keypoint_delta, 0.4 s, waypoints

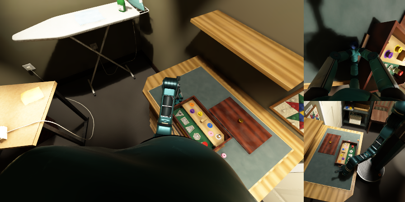R 156 675 402, 43 90 -8, 37 -26 -89, 0, tips 0 -6 153, 6 4 153, -7 4 153. Base. Camera 703, 0 86 52, 100 0 0

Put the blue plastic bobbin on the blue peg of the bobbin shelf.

R510501512497501510503499503t500512493i483490489m514491491 B500500500
